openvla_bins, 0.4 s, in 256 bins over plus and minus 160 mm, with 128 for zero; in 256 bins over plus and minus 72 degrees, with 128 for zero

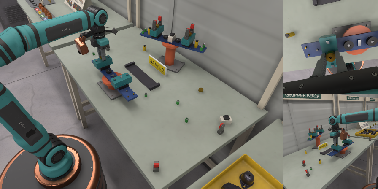R -215 -205 1167, 0 74 68, 61 54 -59, 24. Base. Camera 787, 0 -74 -67

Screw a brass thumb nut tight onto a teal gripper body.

127 128 128 127 158 156 0 128 128 128
